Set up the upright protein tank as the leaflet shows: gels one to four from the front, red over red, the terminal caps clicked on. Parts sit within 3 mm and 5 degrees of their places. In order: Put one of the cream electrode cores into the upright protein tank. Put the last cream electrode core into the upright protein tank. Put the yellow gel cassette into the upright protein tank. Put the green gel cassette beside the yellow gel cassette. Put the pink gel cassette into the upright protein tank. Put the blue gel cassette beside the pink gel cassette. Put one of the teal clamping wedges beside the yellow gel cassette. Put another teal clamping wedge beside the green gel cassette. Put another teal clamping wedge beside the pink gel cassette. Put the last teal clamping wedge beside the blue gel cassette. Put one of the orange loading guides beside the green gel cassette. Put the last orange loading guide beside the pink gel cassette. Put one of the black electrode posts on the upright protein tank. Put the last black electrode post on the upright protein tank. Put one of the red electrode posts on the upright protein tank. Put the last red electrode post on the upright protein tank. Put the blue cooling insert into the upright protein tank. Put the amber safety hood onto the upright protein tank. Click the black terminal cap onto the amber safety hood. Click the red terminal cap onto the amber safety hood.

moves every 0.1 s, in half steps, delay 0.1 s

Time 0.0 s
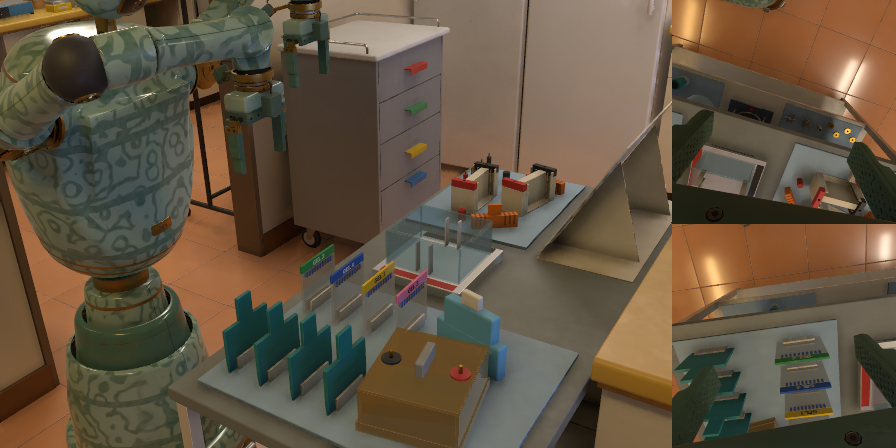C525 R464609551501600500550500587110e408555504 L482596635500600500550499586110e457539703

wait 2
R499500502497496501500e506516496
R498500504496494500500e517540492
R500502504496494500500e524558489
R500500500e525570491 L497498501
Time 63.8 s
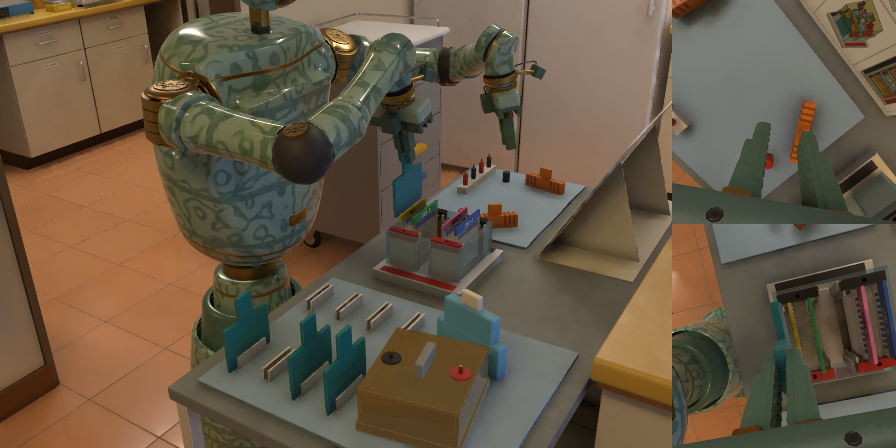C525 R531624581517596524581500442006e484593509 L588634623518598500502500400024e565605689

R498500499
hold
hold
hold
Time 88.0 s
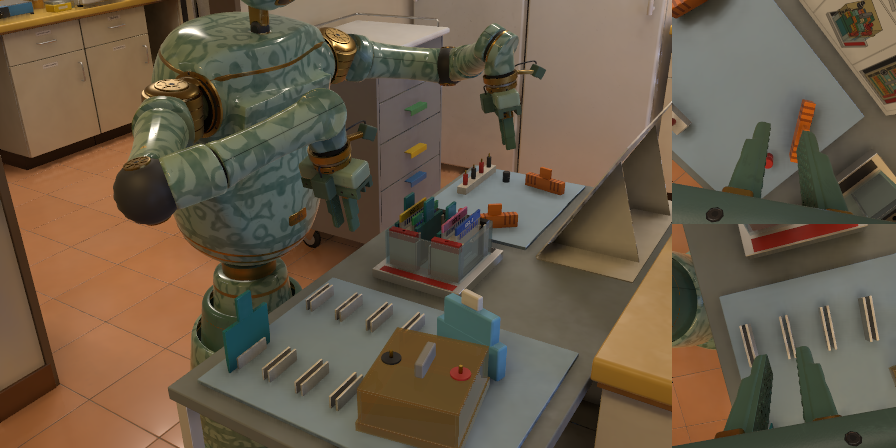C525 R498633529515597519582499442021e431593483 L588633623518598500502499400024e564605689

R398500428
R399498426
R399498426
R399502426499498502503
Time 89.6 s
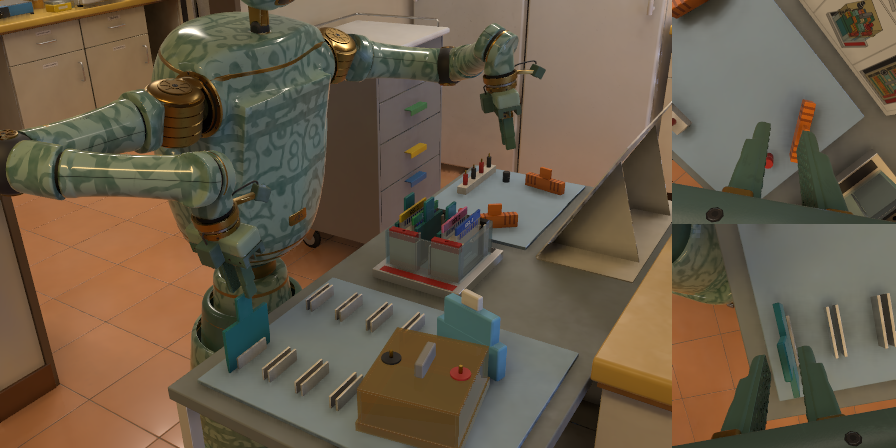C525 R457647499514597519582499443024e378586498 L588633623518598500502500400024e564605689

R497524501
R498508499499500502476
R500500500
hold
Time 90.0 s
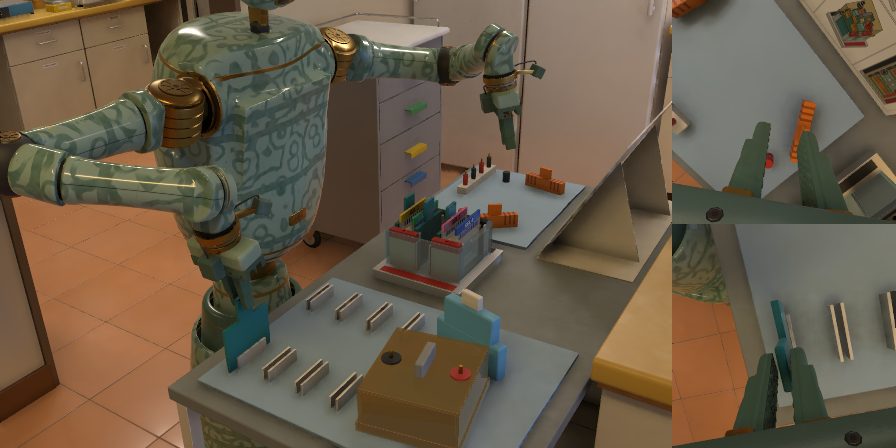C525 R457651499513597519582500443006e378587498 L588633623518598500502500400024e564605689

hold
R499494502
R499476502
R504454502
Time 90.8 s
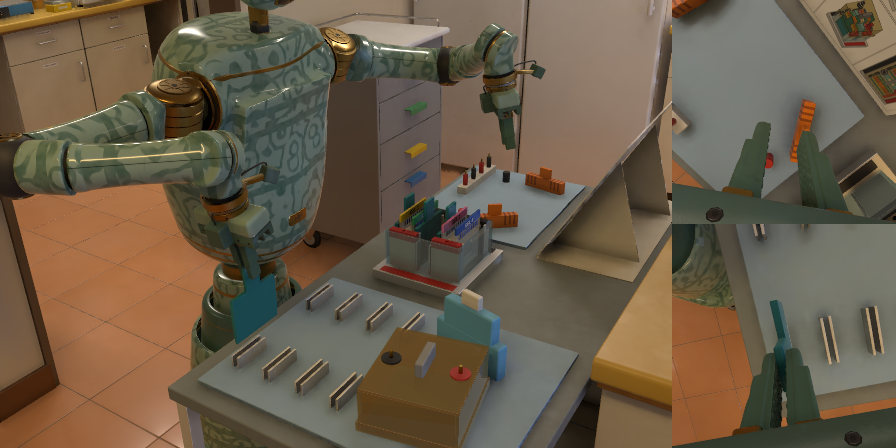C525 R463637502514597519582499443006e381587496 L588633623518598500502500400024e564605689

R595468558
R597470559503500499500e621512456
R596470561e619500466
R597470559
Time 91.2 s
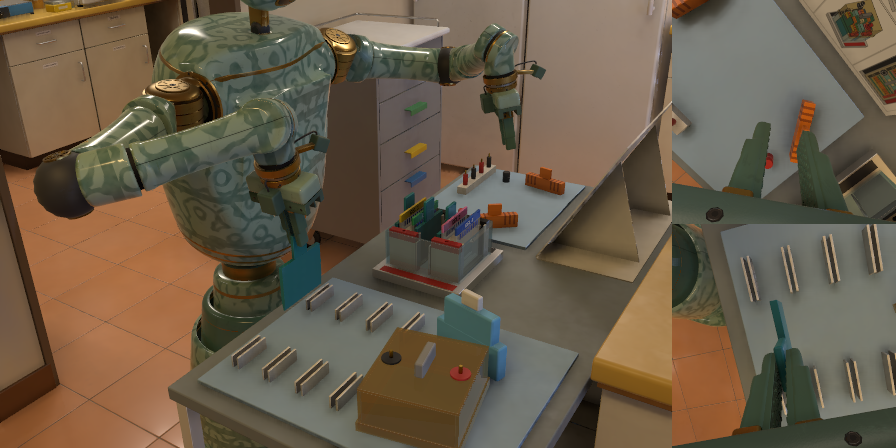C525 R486629516514597520582500443006e410590484 L588633623518598500502500400024e565605689

R597470559
R597470559
R597470559503500497500
R597470559
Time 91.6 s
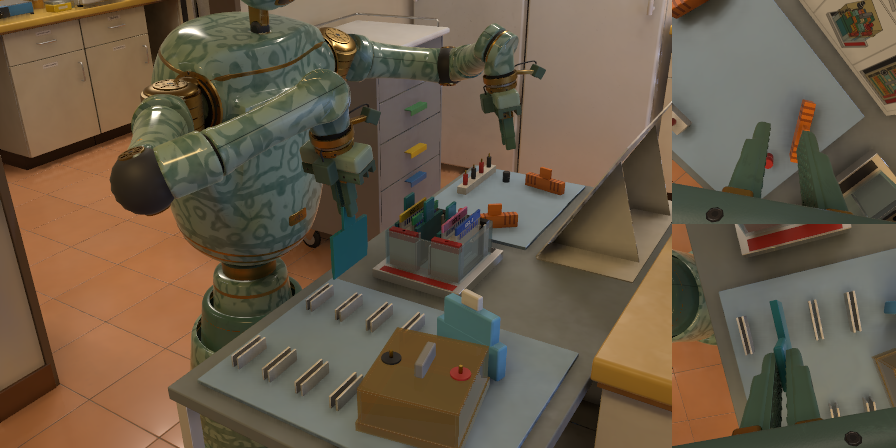C525 R504624527514597520582500443006e431590483 L588633623518598500502500400024e564605689

R597468559
R599468560
R599470558502502496500
R599470558
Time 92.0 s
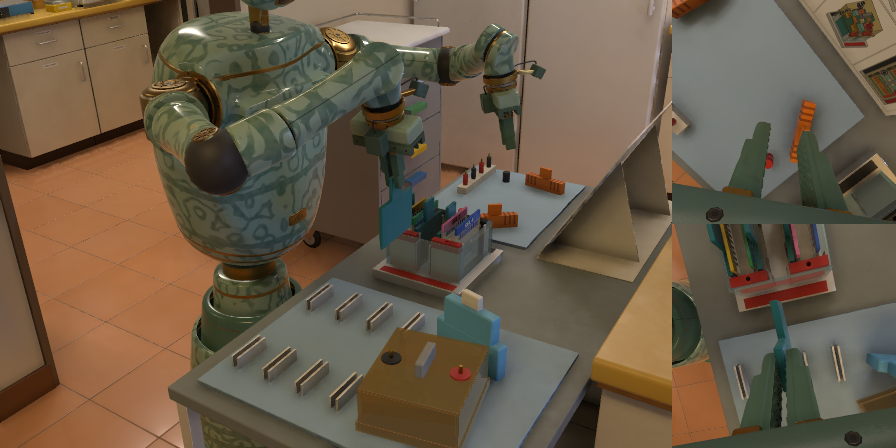C525 R525617540514597522582501443006e455586489 L588633623518598500502500400024e564605689

R597470557
R597472557502500496500
R597482557
R593500553
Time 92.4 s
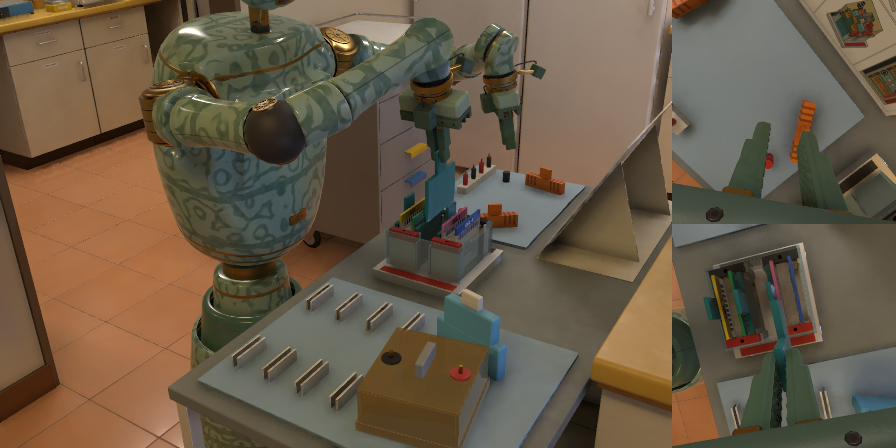C525 R545611553515596523582501442006e475580502 L588633623518598500502500400024e564605689

R570534541
R544562523500502496500
R521568507
R506554501
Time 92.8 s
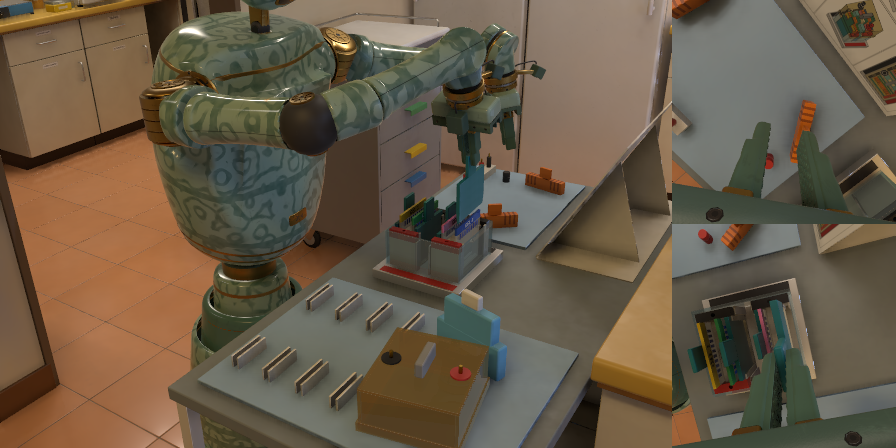C525 R558620561516596523581500442006e487582514 L588633623518598500502500400024e564605689

R501530498501500498500
hold
hold
R498500499
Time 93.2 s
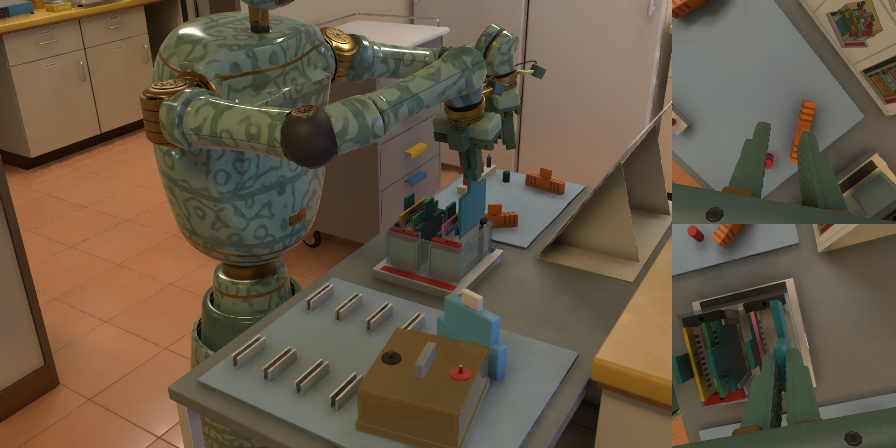C525 R559625561517596523581500442006e487587513 L588633623518598500502500400024e564605689

hold
R499504497
R499508497
R498510499
R498508499
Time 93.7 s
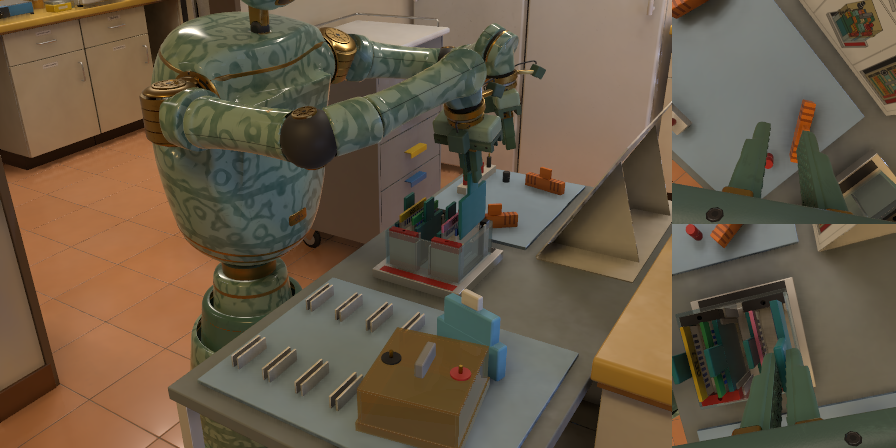C525 R559627560517596523581500442006e487587513 L588633623518598500502500400024e564605689

R498504499
R496502498
R496504498e502512501
R498508499499498502500e503512503
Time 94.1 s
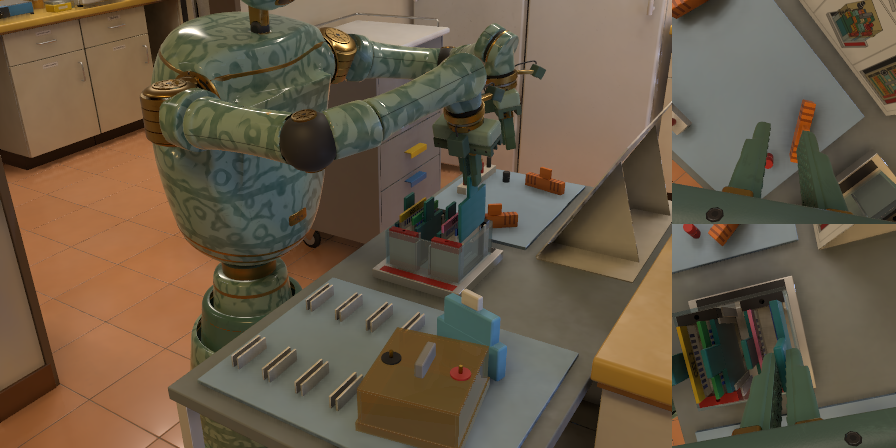C525 R559628560517596523581500442006e486588513 L588633623518598500502500400024e564605689

R503514503497498503500e507506509
R504520506494500504500e510502513
R503524508494500504500
R502528505
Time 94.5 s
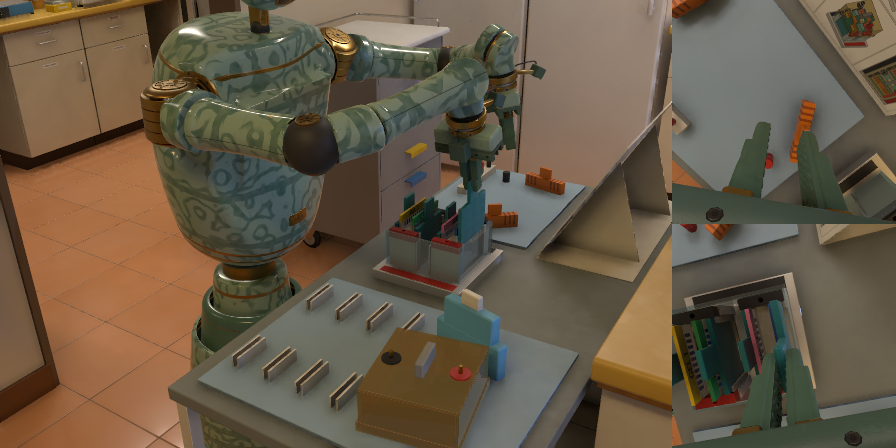C525 R559631561515597521582500442006e488590514 L588633623518598500502500400024e564605689

R499534502
R498538499
R498542499
R499544502
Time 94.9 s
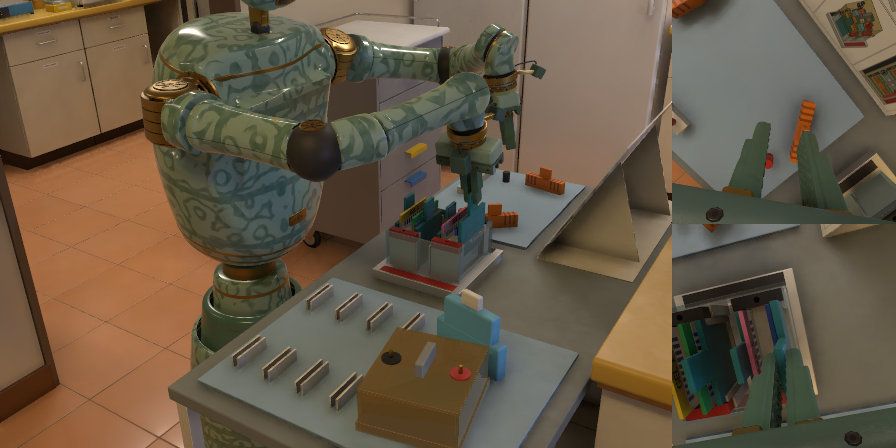C525 R559639561514597520582500442006e488594515 L588633623518598500502500400024e564605689

R499534502
R498522499
R498510499
hold
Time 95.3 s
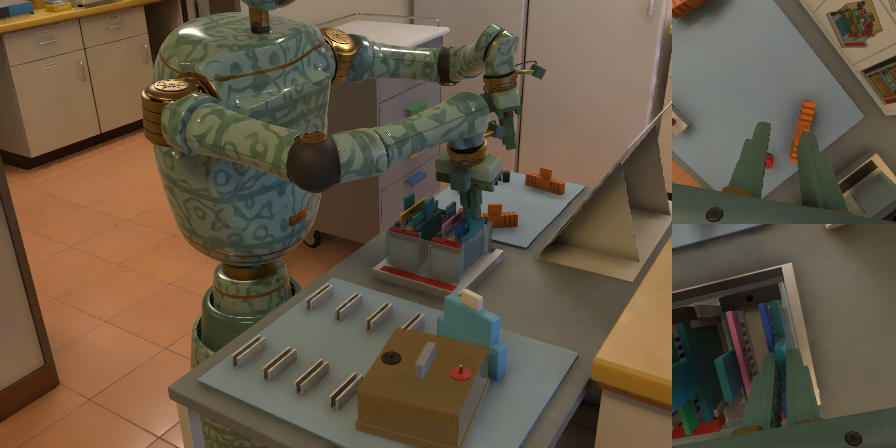C525 R559646561514597520582500442006e488598515 L588633623518598500502500400024e565605689

hold
R500502500500500500510 L493508491
R499498502500500500509 L483518478
R499476502 L473536462
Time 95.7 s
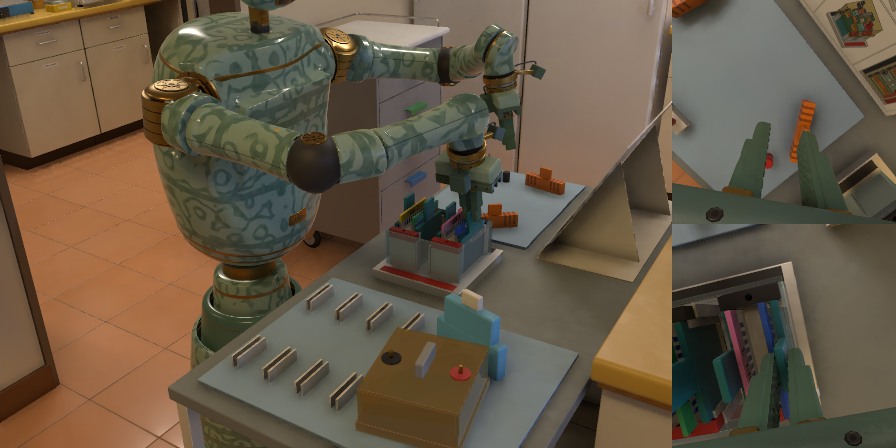C525 R559647561513597519582500442016e488598516 L587635622518598500502500400024e565607688

R498452495500506500500 L466554453
R487440468498526504500 L468572458
R477444438497550507504 L476580470
R466466407495572511500 L486574483
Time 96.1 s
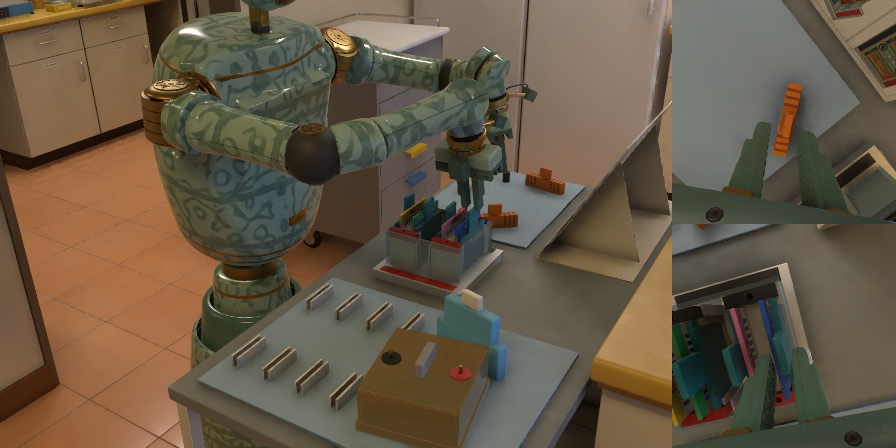C525 R558639559514597518577501436015e487593514 L582645614518598500502500400024e565613682

R459488387493588510500 L494558493
R456498379494596508503e445504446 L498532499
R454500378493598506505e443508450
R455500376493598501500
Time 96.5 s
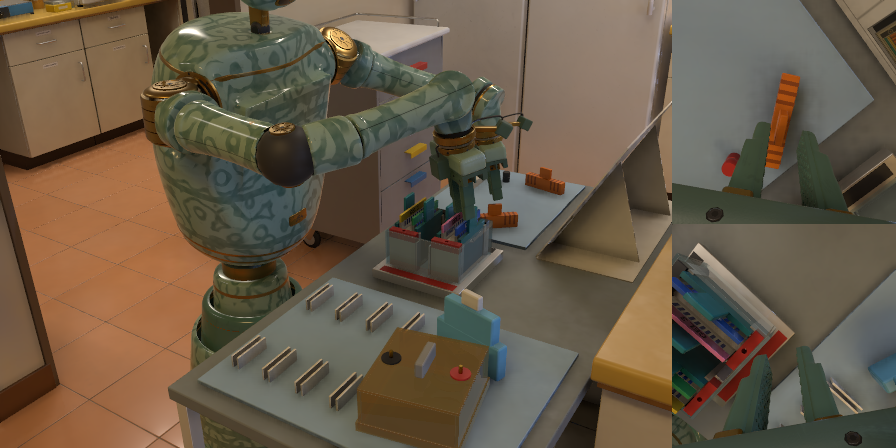C525 R551634536515599506526501404022e477591502 L580658612518598500502499400024e562621681

R455498376493598497503
R457498377494598493500
R456498383495594491500
R466498403495576491500
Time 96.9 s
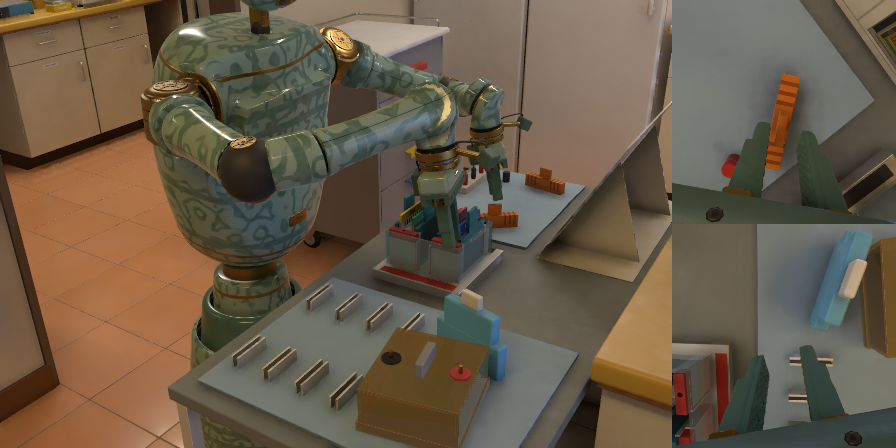C525 R541634510516598490456498410027e464592493 L580658612518598500502499400024e562622681

R474500428495556491500
R485500463495532496500
R494500489
hold
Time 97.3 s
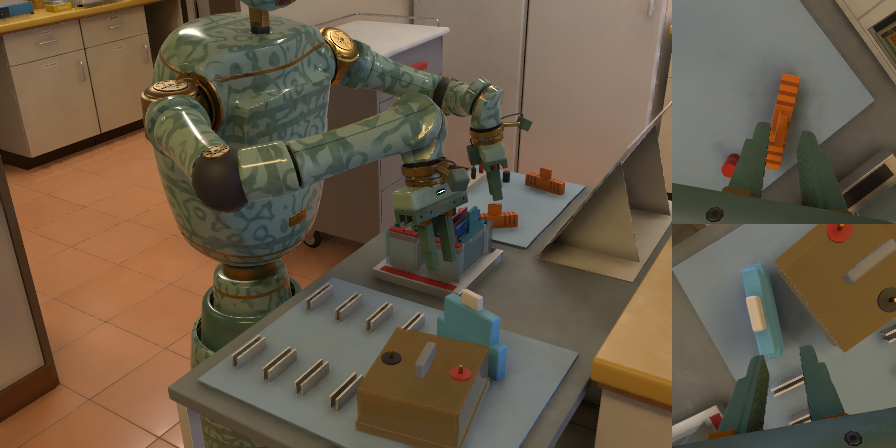C525 R535634494515597481422500438027e457592490 L580658612518598500502499400024e562622681

hold
L497516501499498502500
L499532502e485528500
L499540502
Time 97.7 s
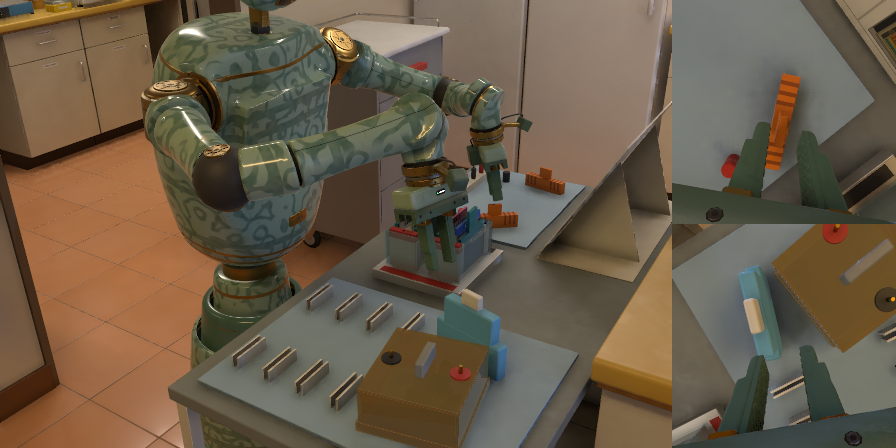C525 R536634494515597480422499438027e457592490 L580659612518598500502499400024e561622682

L499538502
L497524501
L500508500501500498476
hold
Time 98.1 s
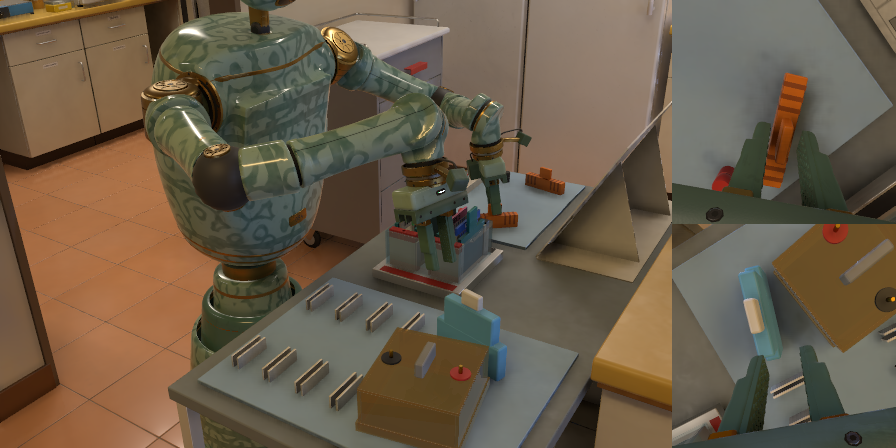C525 R536634494515597480422499437027e457592490 L580666612517599499503499400024e558628682

L500498500500500500500
hold
L499494502
L497474501
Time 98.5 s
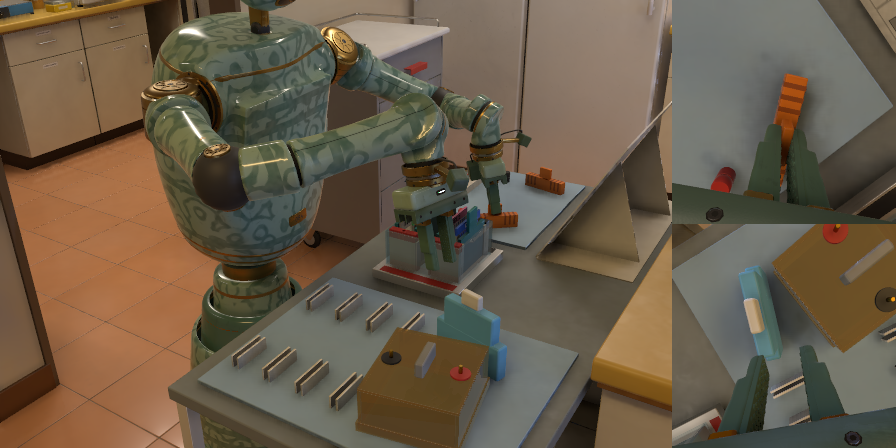C525 R536634494515597480422499437027e457592490 L580666612517598500503499400007e558628682

L496450498
L491426492500496500500
L482412486500490500500
L467410475499480502500
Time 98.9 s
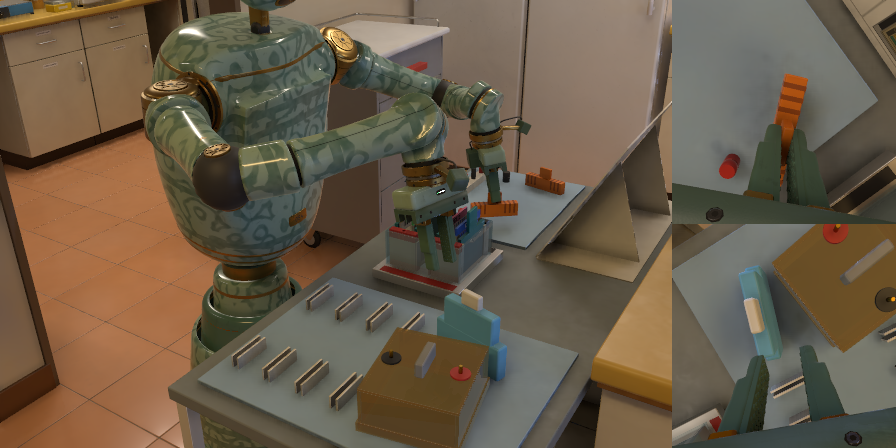C525 R536634494515597480422499437027e457592490 L579657611518598500504499400007e562622681

L452416464499472502500
L436426451501464503500
L426436444500458504500
L421442440498454504500
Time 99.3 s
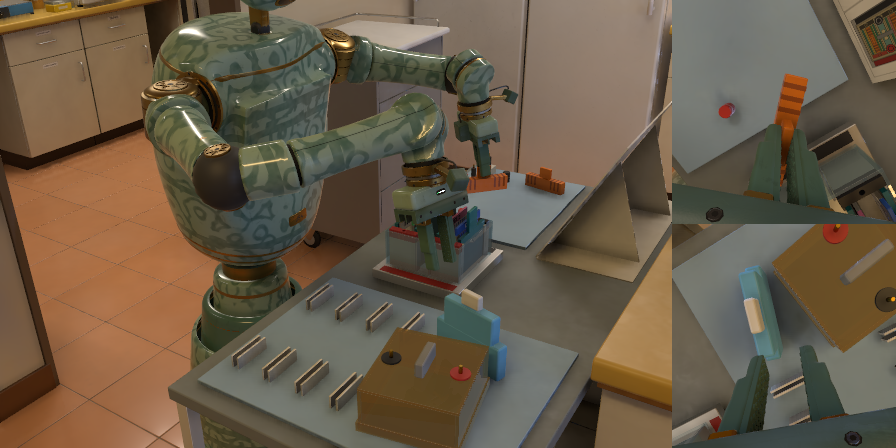C525 R536634494515597480422499437027e457592490 L570640604517599503523499403007e570605672

L417446439499452502500e508420410
L416446438502452501500e498422403
L416448438502452501500e488420406
L417460439500452500500
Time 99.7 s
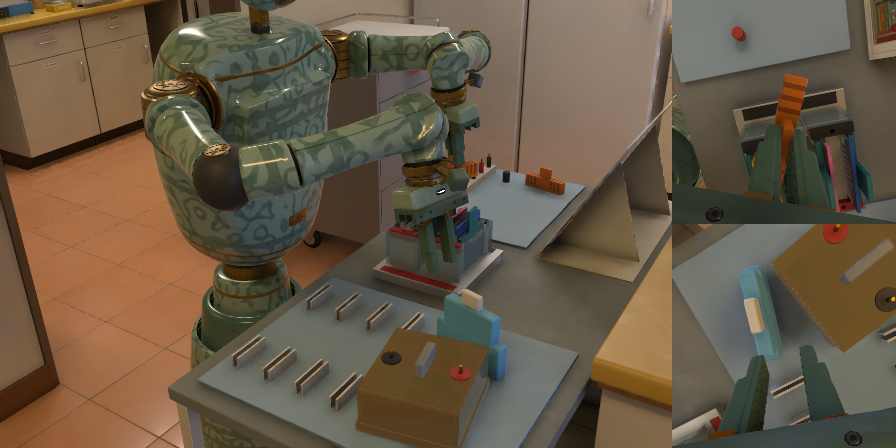C525 R536634494515597480422499437027e457592490 L553629592514599509554500416007e572587653

L420478442500454500500
L437516454500464500500
L459552469500478500500
L480562487497490501500
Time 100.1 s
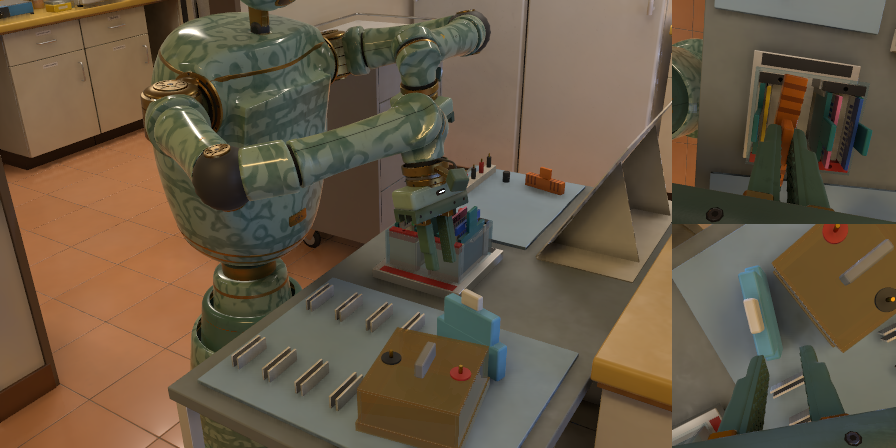C525 R535634494515597480422499437027e457592490 L537627579511598514579500439007e566578634

L491552496497496501500
L496528500
L498510499
hold
